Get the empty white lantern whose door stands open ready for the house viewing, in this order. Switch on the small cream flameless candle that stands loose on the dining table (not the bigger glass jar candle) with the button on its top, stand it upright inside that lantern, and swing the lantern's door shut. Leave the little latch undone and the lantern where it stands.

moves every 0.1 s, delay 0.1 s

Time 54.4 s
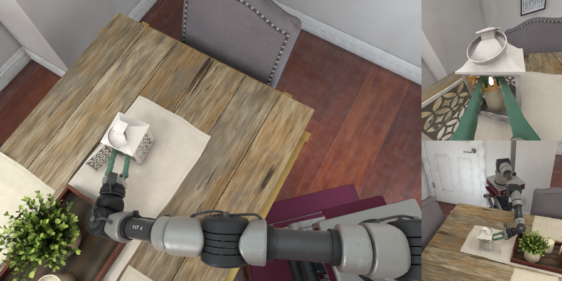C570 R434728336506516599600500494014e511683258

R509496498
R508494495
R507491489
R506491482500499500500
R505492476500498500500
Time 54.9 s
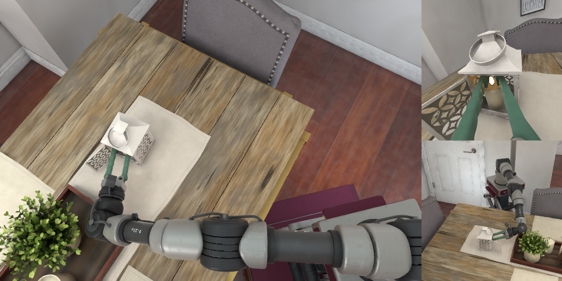C570 R434726332506516599600499494014e511679255

R503494471500497501500
R498493468499496501500
R493489467497494500500
R488481475492490499486
R481471489487485499500e504461504
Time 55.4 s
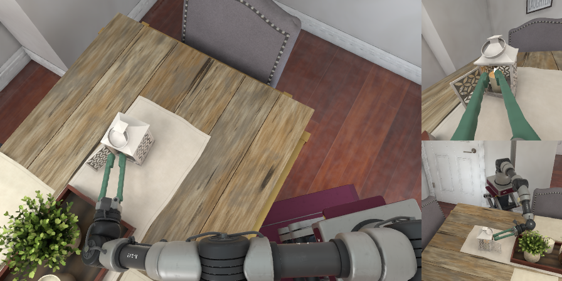C570 R429722316495522597600499505010e512665245

R476472502484483498500e506462520
R473483511482482496500
R470493514482481495500
R470499515483481494500
R473503516484482494500
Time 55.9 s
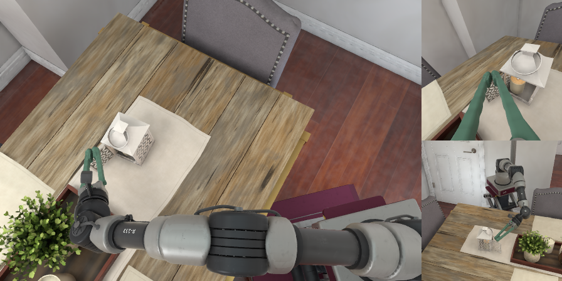C570 R413714321468551580593499538000e517644259

R477511515486484494500
R487517512490488496500
R498522506
R505518501499497500500
R505509498
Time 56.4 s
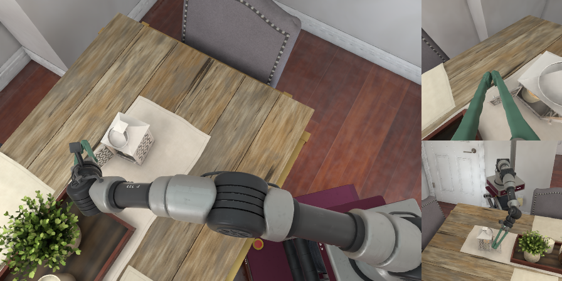C570 R406723326459564565585500553000e517648271

hold
hold
hold
hold
R508499494
R512499488500501500500
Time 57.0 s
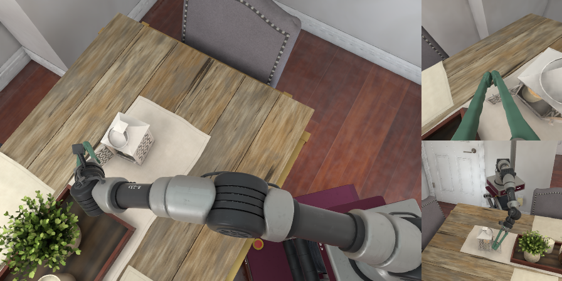C570 R406723326459564565584500554000e517648271

R515498481500502500500
R518499478500503500500
R523499479500503501500
R527498484501503501500
R531498492500503500500
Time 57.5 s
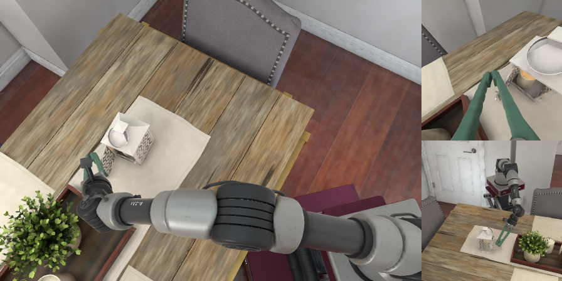C570 R415723315461564566586501550000e520635262

R532499499500503499500
R529499506500503500500
R524499508500503500500e498505503
R517499508500503499500e496510506
R512499507e494512504
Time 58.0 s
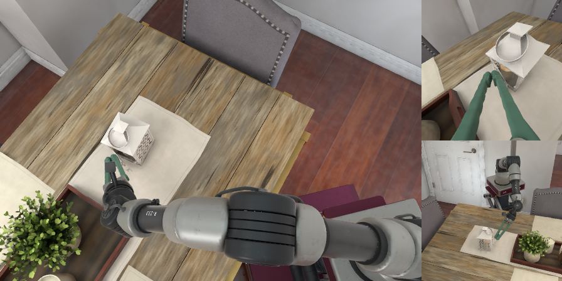C570 R428723316464564568589501546000e524627260

R507499505501501500500e492514503
R505499504e491516503
Re492516502
hold
hold
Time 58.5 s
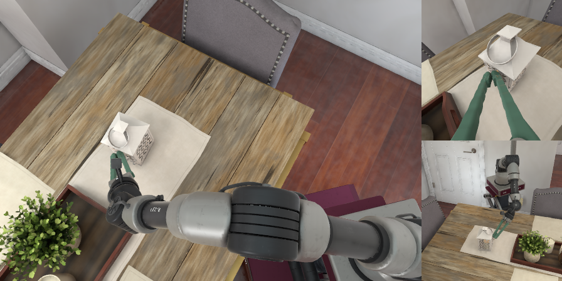C570 R431723318466564569589500545000e525626261

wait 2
R501497495
R500495488
R499490480
R499484475
R502476473
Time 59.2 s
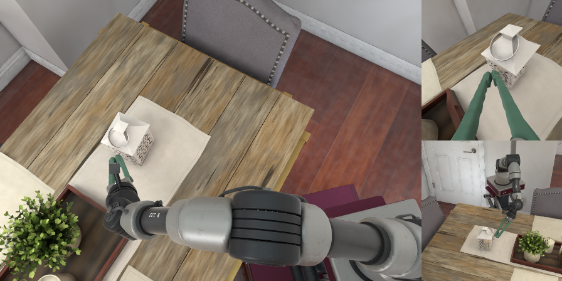C570 R430720312466564569589500545000e526624258

R505471474500500500540
R506468475500500500540
R506469476500500500540
R505474479500500500540
R504481485500500500540
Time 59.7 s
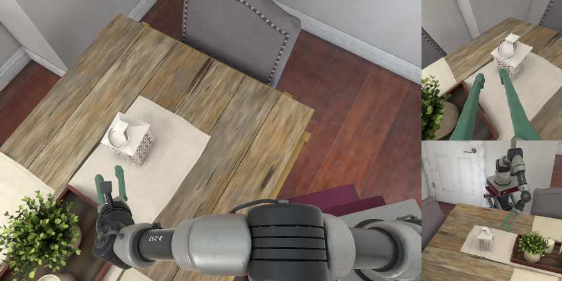C570 R432705298465564569589500545047e533614252

R502490494500501500539
R502496499
R502499500500500500500
hold
hold
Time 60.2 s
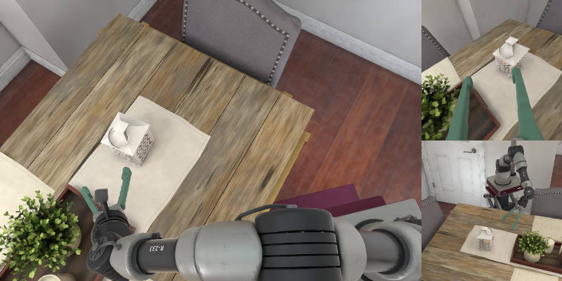C570 R433702295466564569590500544096e534613251

hold
hold
hold
hold
hold
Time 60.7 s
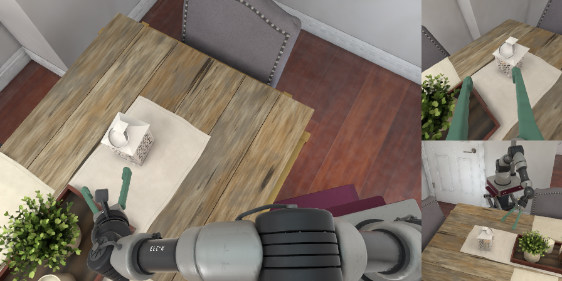C570 R433702295466564569590500544096e533613251

hold
hold
hold
hold
hold
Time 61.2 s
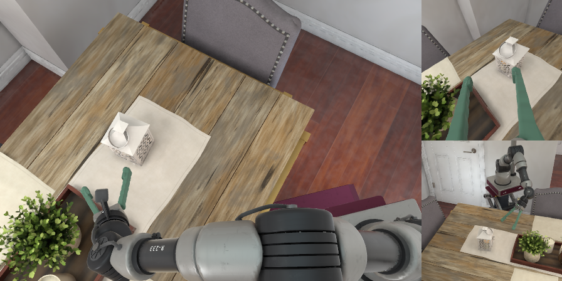C570 R433702295466564569590500544096e533613251

done
